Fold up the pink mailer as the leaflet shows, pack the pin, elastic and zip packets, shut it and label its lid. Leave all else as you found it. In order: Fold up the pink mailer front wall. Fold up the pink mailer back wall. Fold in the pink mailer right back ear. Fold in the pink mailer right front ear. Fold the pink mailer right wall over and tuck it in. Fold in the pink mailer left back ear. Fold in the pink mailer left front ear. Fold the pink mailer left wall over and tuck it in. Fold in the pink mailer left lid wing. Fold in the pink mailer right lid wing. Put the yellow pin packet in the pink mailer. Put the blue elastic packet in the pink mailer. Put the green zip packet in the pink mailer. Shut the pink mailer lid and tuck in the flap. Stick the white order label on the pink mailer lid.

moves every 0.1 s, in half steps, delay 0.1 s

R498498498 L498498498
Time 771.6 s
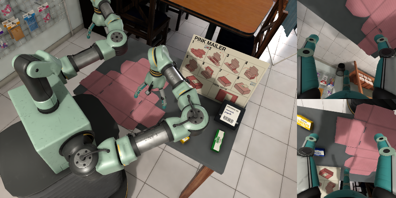C552 R521693406500600500439500579142t500418647i571541647m429541647e548646342 L450687504500600500561500421142t500582647i571459647m429459647e476649442

R498492498 L498492498
R498480498e500484502 L498480498e500484502
R498462498e500466502 L500462498e500466502
R498444498e500448502 L500444498e500448500
R498434498e498440502 L498434496e498440500
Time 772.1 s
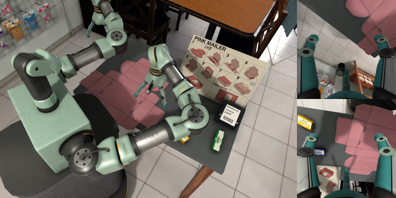C552 R521690406500600500439500579142t500418647i571541647m429541647e548643342 L450685504500600500561500421142t500582647i571459647m429459647e476647442

R500436498e498442502 L498434498e498442500
R500438498e498446502 L498438498e498444502
R500444498e500448502 L498442498e498448502
R498446498e500450502 L500446498e500450502
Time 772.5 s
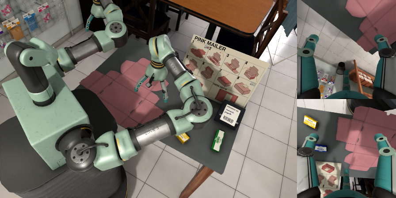C552 R521680405500600500439500579142t500418647i571541647m429541647e548633342 L450674504500600500561500421142t500582647i571459647m429459647e476636442

R498456498e502456502 L498456498e502456502
R498472498 L498472498
hold
hold
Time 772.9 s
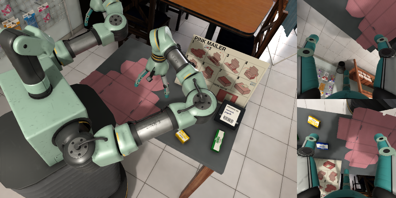C552 R521672406500600500439500579142t500418647i571541647m429541647e548625342 L450666504500600500561500421142t500582647i571459647m429459647e476628442

L500496498
hold
R498494496
hold
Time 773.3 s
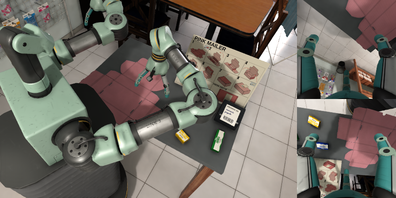C552 R521672406500600500439500579142t500418647i571541647m429541647e548625342 L450666504500600500561500421142t500582647i571459647m429459647e476628442

B498499502
B490495511
B478489525
B466483539
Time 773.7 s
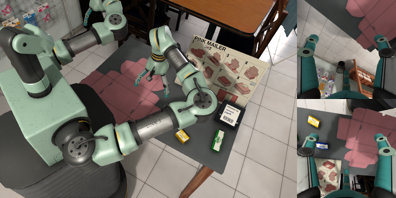C552 R520672406500600500438500579142t500418647i571541647m429541647e547625342 L448667503500600500562500421142t500582647i571459647m429459647e474628441

B456478550
B449474558
B445471563
B446471563
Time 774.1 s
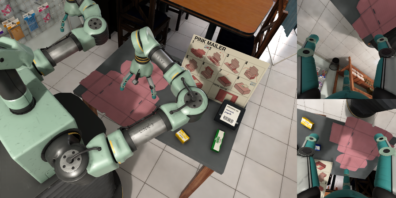C552 R499671399500600500426500567142t500418647i571541647m429541647e536625341 L412666483500600500574500433142t500582647i571459647m429459647e446628425

B449473560
B456477552
B465482542
B476488528
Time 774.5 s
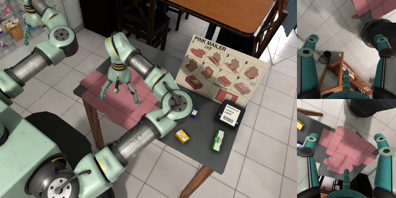C552 R482672390500600500417500555142t500418647i571541647m429541647e529625339 L384666460500600500583500445142t500582647i571459647m429459647e428628411

B488494513
hold
hold
hold
